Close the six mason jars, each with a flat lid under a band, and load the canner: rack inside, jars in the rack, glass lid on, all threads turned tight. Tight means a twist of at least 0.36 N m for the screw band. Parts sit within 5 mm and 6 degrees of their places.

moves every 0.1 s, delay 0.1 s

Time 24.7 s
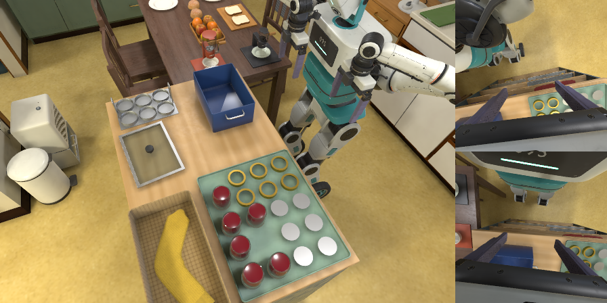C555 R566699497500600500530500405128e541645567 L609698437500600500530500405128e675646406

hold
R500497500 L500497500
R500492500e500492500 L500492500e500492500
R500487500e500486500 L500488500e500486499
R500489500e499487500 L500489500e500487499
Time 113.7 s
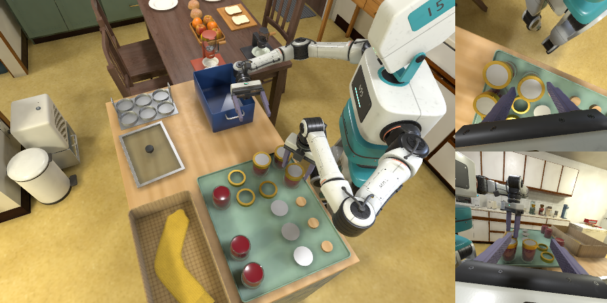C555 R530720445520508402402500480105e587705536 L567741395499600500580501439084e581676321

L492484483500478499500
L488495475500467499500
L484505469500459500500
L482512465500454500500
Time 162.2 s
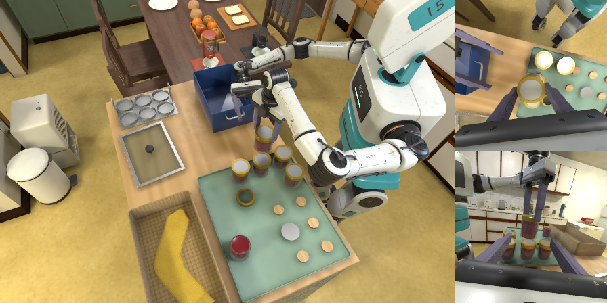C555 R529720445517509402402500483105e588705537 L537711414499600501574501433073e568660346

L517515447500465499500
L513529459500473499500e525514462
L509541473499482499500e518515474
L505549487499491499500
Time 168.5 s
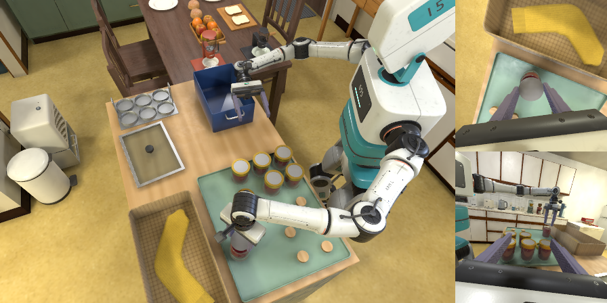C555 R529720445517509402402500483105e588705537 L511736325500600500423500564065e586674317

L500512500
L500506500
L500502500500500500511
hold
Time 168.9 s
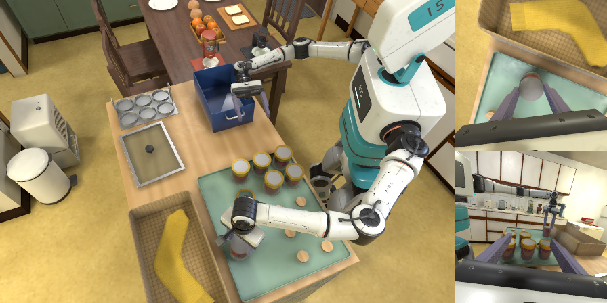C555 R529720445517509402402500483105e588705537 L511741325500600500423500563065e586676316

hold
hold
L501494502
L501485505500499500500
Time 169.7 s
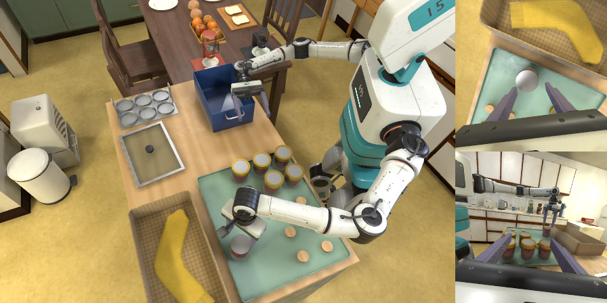C555 R529720445517509402402500483105e588705537 L513736331500600500421500561076e586675316

L508520555500491499500e490502509
L508523556501491499500
L508523555501492500500
L508522554500492500500
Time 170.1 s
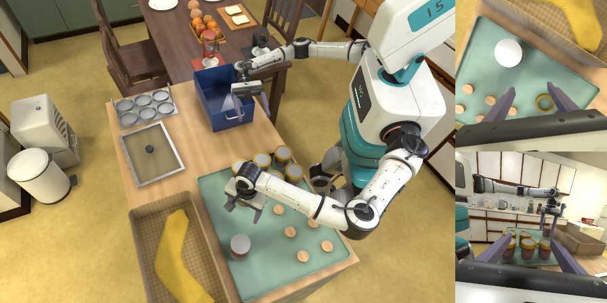C555 R530720445517509402402500483105e588705537 L516743355500600500413500550086e582676320

L507519547500493500500
L506516536501494500500
L503510522501496500500
L501504509
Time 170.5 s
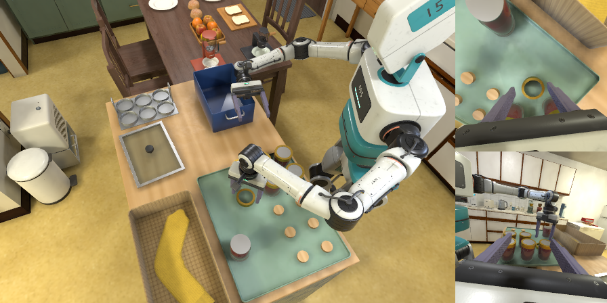C555 R529720445517509402402500483105e588705537 L519752375500600499409500540086e576679326

hold
hold
hold
hold
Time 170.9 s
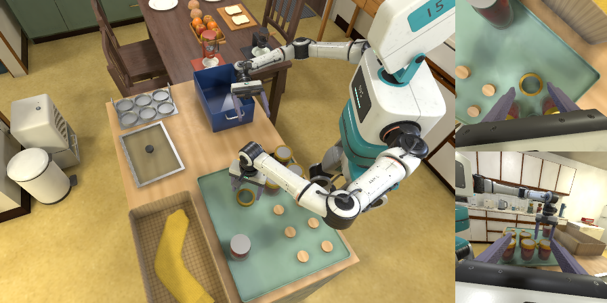C555 R529720445517509402402500483105e588705537 L519753377500600500408500539086e575679328

L500511500
L500521500
L500524499
L500520500
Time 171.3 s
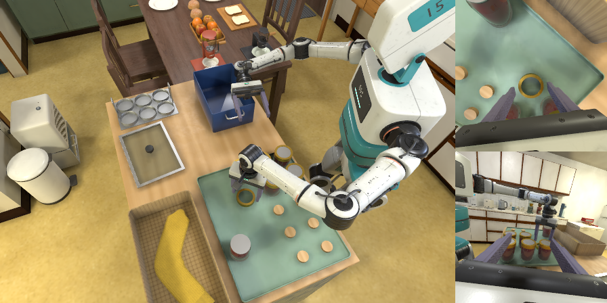C555 R530720445517509402402500483105e588705537 L519757377500600500408500539086e575681328

L500512500
L500504500500500500481
L500501500
hold
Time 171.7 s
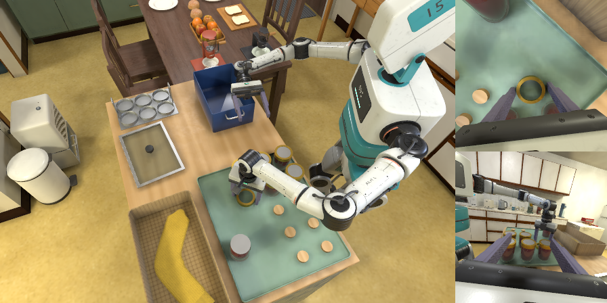C555 R529720445517509402402500483105e588705537 L519763377500600500408500539086e575684328

hold
L500497500
L500485500
L500471498500499500493
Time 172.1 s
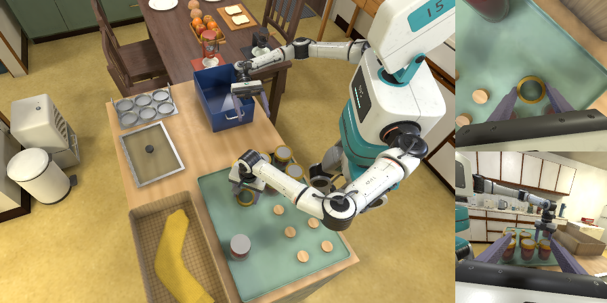C555 R529720445517509402402500483105e588705537 L519763377500600500408500539073e575684328

L499459491500493500504
L498454481500484500500e508478491
L495460465500472500500
L493471451500461499500
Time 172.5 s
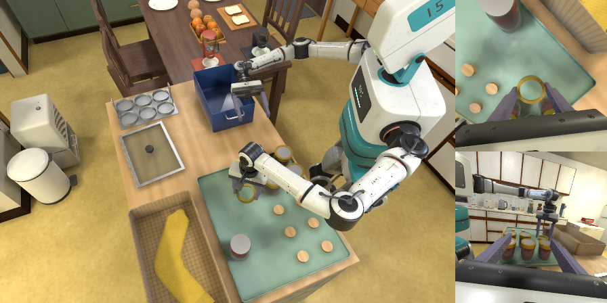C555 R529720445517509402402500483105e588705537 L519747373499600500404500528073e577677325

L491483442500454499500
L490490437500450500500
L490493435499449500500
L491494438499451500500
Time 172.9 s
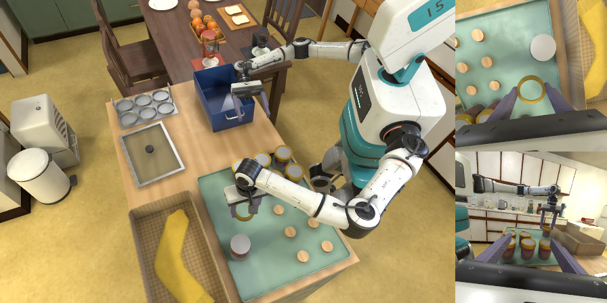C555 R529720445517509402402500483105e588705537 L515737349500600501408501462073e584674319

L493495450499460500500
L495497464499471501500
L497498481499484501500
L498499494
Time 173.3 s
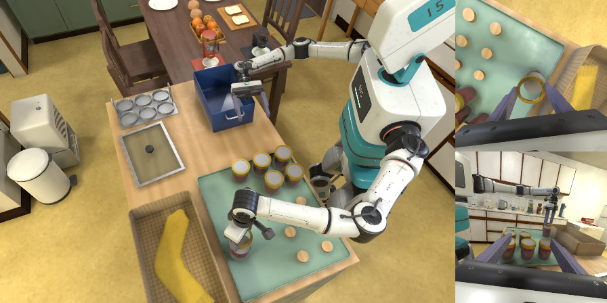C555 R529720445517509402402500483105e588705537 L512735326500600501447501415073e586674317

hold
hold
L501507501
L501514501500502500500
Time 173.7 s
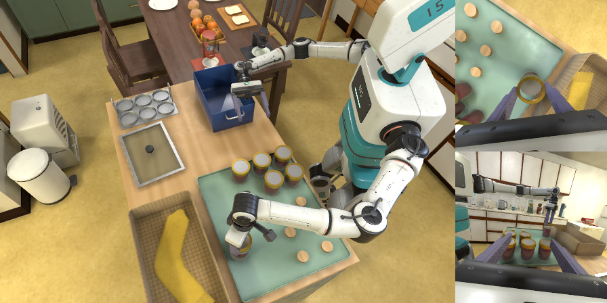C555 R529720445517509402402500483105e588705537 L511735325500600500451500413073e586674317

L501514500500508500500
L500510500500516500500
L500507500500525500500
L500505500500531500500
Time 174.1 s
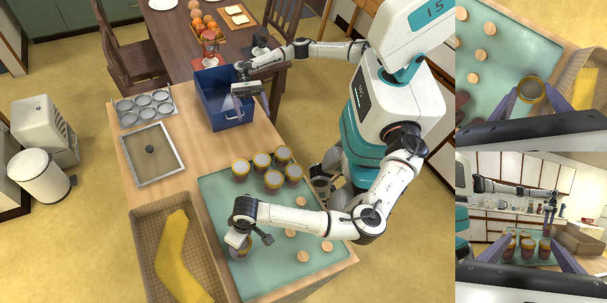C555 R529720445517509402402500483105e588705537 L512740325500600500440500420073e586676316

L500504500500535500500e500499500
L500504500500538500500e500499500
L500503500500545500500e501498500
L500504500500551500500
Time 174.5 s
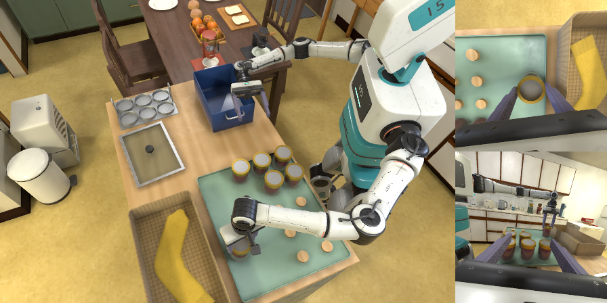C555 R529720445517509402402500483105e588705537 L512742325500600500408500461073e586676316

L499503500500553500500
L500504500500553500500
L500504500500554500500
L500504500500554500500
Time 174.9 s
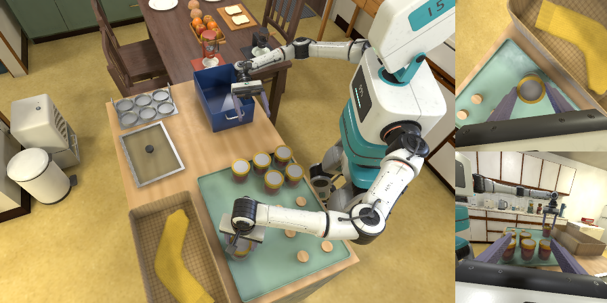C555 R530720445517509402402500483105e588705537 L512743325500600500407500538073e586676316

L500504500500554500500
L500504500500554500500
L500504500500554500500
L500504500500554500500
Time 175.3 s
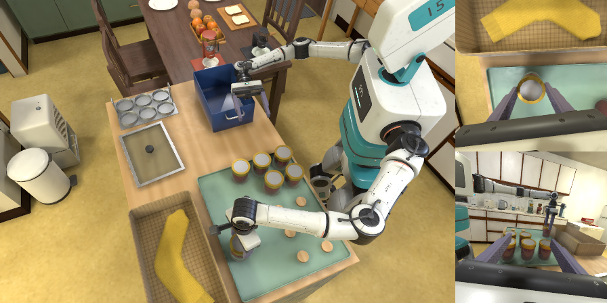C555 R530720445517509402402500483105e588705537 L512743325500600500455500589073e586677316

L500504499500554500500
L500504499500554500500e499499500
L500504499500554500500e499497500
L500504500500554500500
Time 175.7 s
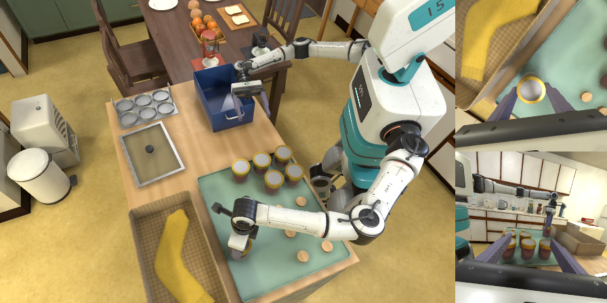C555 R530720445517509402402500483105e588705537 L512743325500600500544500590073e586677316

L500504500500554500500
L500504499500554500500
L500504499500554500500
L499504499500554500500
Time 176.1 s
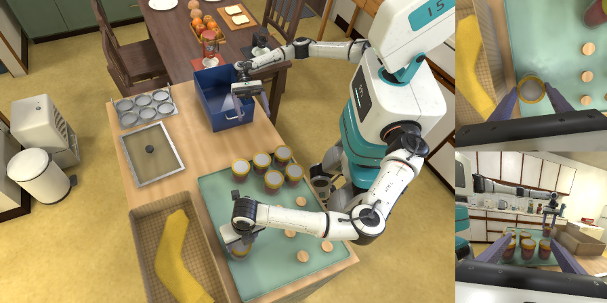C555 R530720445517509402402500483105e588705537 L512743325500600500596500529073e586677316

L499504500500554500500
L500504500500550500500
L500504500500531500500
L500504500500511500500
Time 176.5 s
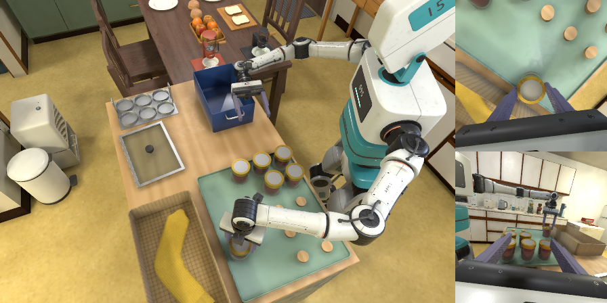C555 R530720445517509402402500483105e588705537 L512744325500600500591500460073e586678316

hold
hold
L500490500500490500500
L500476502500479500500
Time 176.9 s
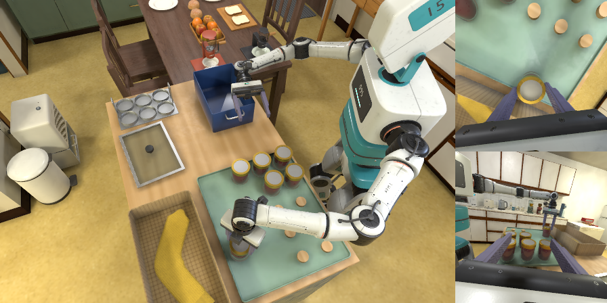C555 R530720445517509402402500483105e588705537 L512744325500600500582500443073e586678316

L502459508500469500500
L507453517500462500500
L512457531500459500500e503482500
L516467543500457500500
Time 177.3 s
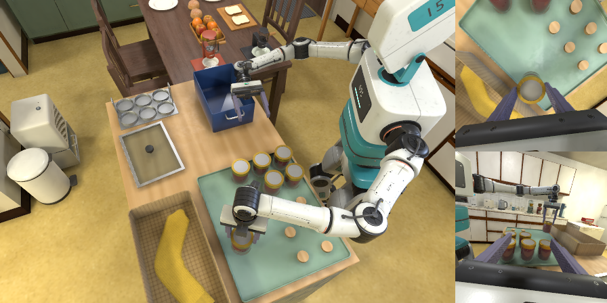C555 R529720445517509402402500483105e588705537 L513729329500600500599500484073e586673316

L519479551500456500500
L520489555501455500500
L519493557501454500500e494491507
L518493558501454500500e492484511
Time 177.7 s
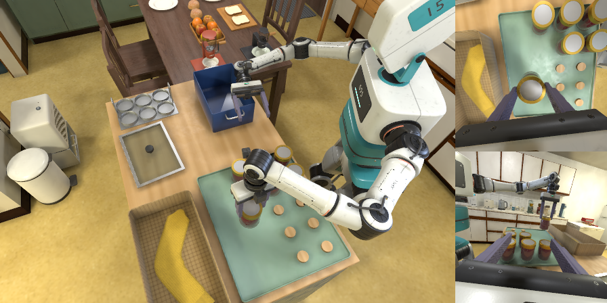C555 R529720445517509402402500483105e588705537 L521720349500600499588501548073e587669317

L517493560501454500500e488485515
L517493561501453500500e484487520
L515493562501453500500e481488525
L513493562500452500500e479486531
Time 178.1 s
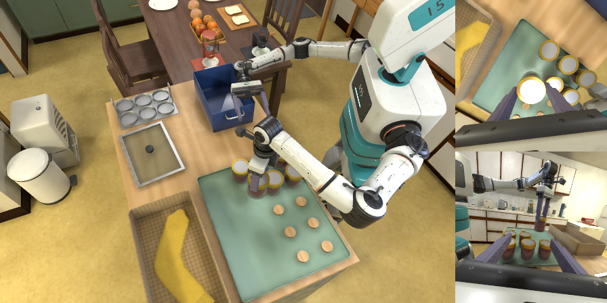C555 R529720445517509402402500483105e588705537 L529717375500600500535500593073e581663323

L510492562500452500500e479484536
L508492562501452500500e480484540
L505493562501452500500e482484545
L501493563501452500500e484484550
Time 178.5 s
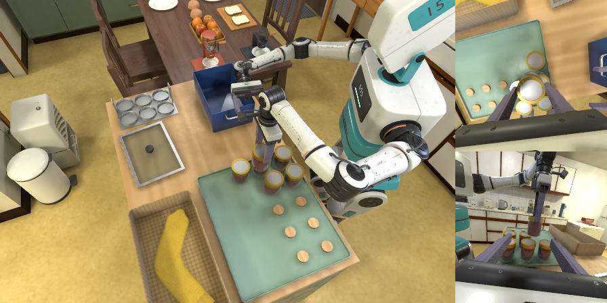C555 R529720445517509402402500483105e588705537 L533715402500600499465501594073e572656339

L497493563500452500500
L493492562500452501500
L491493560500454501500
L489493557500456501500
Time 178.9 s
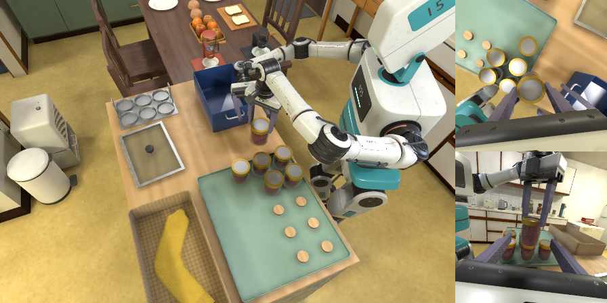C555 R529720445517509402402500483105e588705537 L533712430501600499411501546073e566650364

L490494545501464501500
L493495531501475501500
L496497515501486501500
R500500500500500500460 L498499505
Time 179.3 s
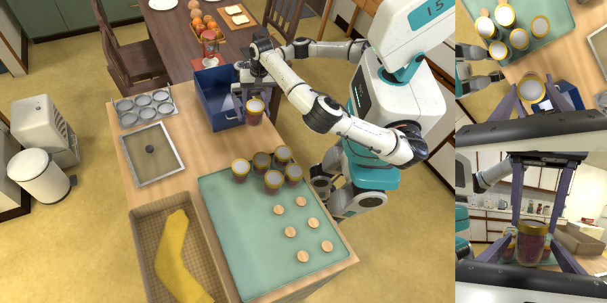C555 R529720445517509402402500483105e588705537 L529710449500600500400500498073e567649386

R500500500500500500460 L499499501500499500500
R500500500500500500460
hold
L500498499
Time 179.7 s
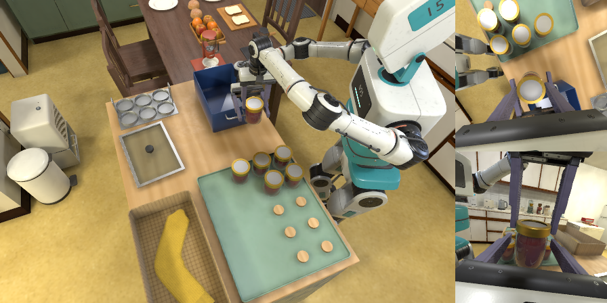C555 R529720445517509402402500483105e588705537 L528710452500600500401500489073e567649388

R501500499500500500474
hold
R500500500
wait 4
L502498500
hold
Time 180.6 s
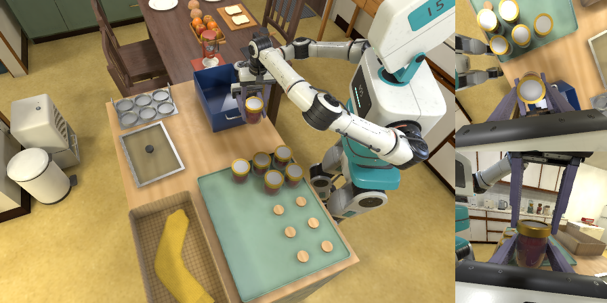C555 R529720445517509402402500483072e588705537 L528710452500600500401500489073e567649388

hold
L501498500500523500500
L501498500500545500500
R500500500500500500500 L501499500500553500500
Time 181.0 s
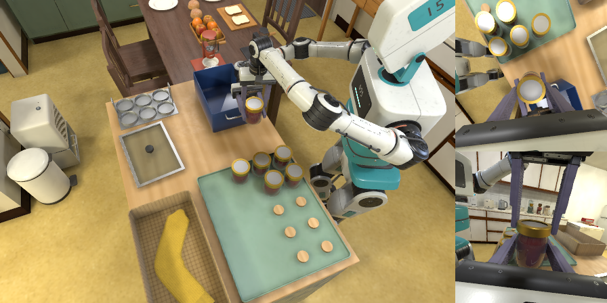C555 R530720445517509402402500483072e588705537 L528710452500600500400500503073e567650387

L501499500500554500500
L501499500500554499500
L501499500500553499500
L501499500500553500500
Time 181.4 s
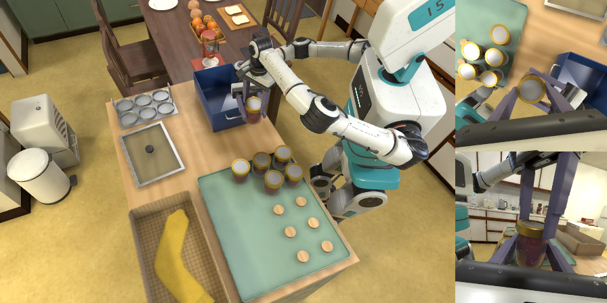C555 R530720445517509402402500483072e588705537 L528710452499600500426500567073e566652387

L501499500500554500500
L501499500500554499500
L501499500500553499500
L501499500500553499500
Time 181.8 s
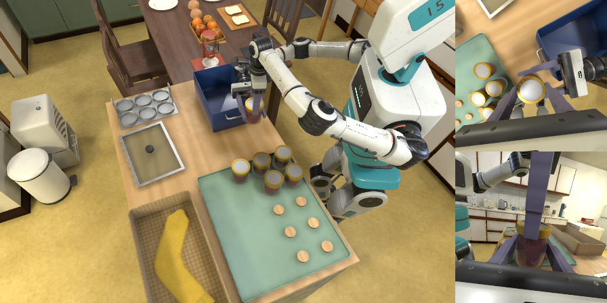C555 R530720445517509402402500483072e588705537 L528710452499600500497500600073e565655387

L501499500500553500500
L501499500500553500500
L501499500500554499500
L501499500500554499500
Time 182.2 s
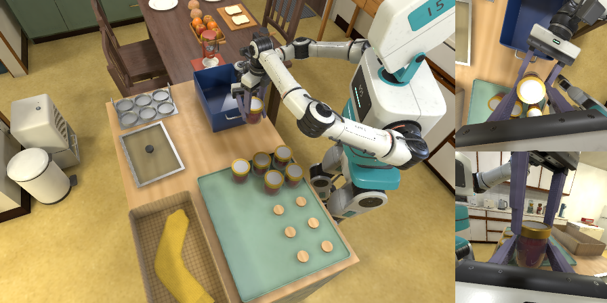C555 R530720445517509402402500483072e588705537 L528710452499600500577501564073e564657387

L501499500500553499500
L501499500500553499500
L501499500500553499500
L501499500500554499500
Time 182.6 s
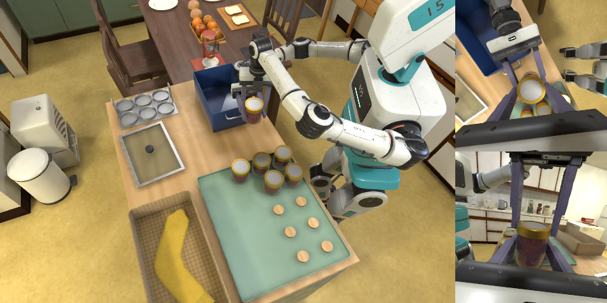C555 R530720445517509402402500483072e588705537 L528711452499600500599501488073e564658387

L501499500500554499500
L502499500500553499500
L502499501500553499500
R501499500500499500500 L500498499500492500500
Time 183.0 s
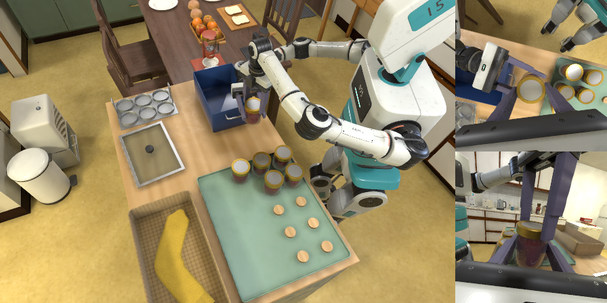C555 R529720445515509402401500485072e589705538 L528711452500600500562500421074e563660387

L499499499500468500490
L498499498
hold
hold
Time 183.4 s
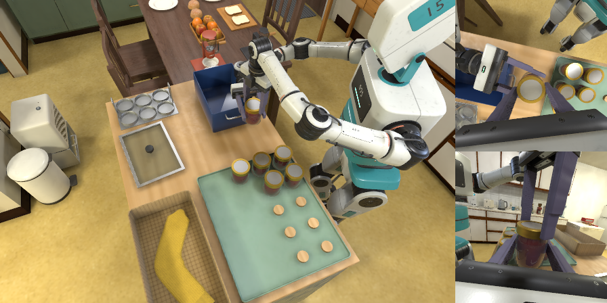C555 R529720445517509402401500483072e588705537 L528710451500600500567500426074e563660387

L501500500500507500500
L500500500500515500500
L500500500500518500500
L502500500499519500500
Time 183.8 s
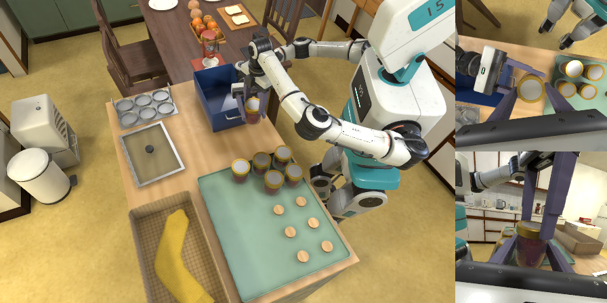C555 R529720445515509402401500485072e589705538 L528710452500600501560501420073e563660387

L502500500499519500500
L501500500500518500500
L500500500500511500500
L501500500500506500500
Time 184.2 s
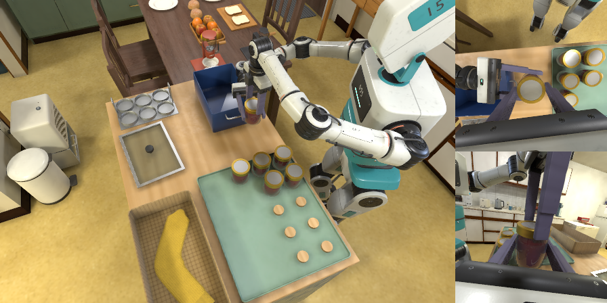C555 R529720445513509401401500487072e589705539 L528710452500600500540500408074e563660387

L501500500
hold
R502499500500496500533
hold
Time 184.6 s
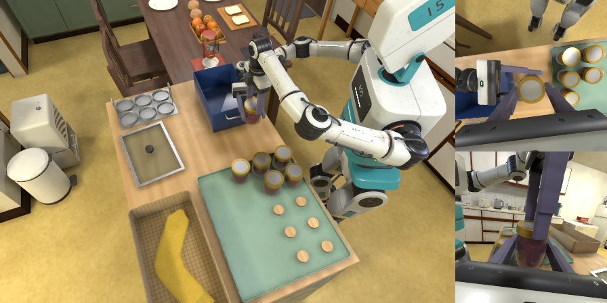C555 R529720445513509401401500487072e590705539 L528710452500600500538500407073e563660387

hold
hold
hold
hold
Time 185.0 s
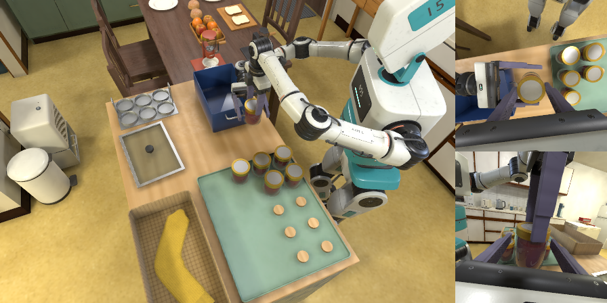C555 R529720445515509402401500485105e589705538 L528711452500600500535500406073e563660387

R501500500500500500500 L500498498
L502498487500499500500
L505499473500494500500
L507500458500478500500
